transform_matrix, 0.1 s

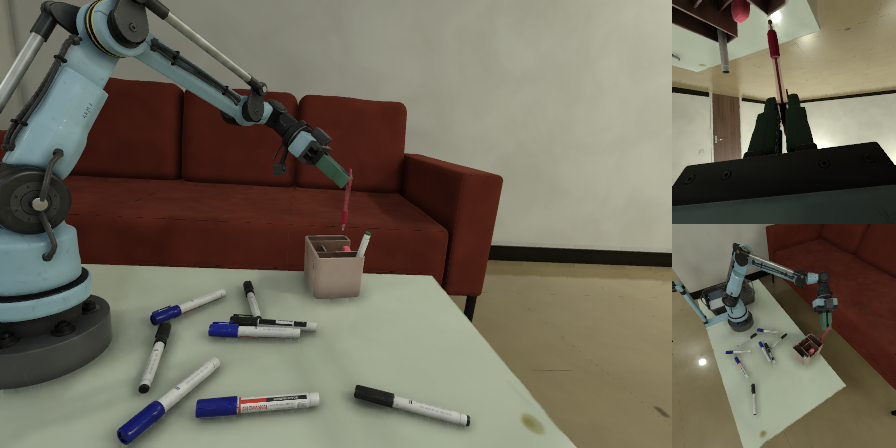R 424 302 212, 73 -35 -58, 37 92 -10, 12. Camera 336 -458 320, 10 96 -26, 99 -8 7
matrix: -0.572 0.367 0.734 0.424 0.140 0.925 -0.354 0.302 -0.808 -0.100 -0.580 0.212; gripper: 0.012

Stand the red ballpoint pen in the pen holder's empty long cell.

matrix: -0.577 0.354 0.736 0.417 0.103 0.926 -0.364 0.309 -0.810 -0.134 -0.570 0.210; gripper: 0.000
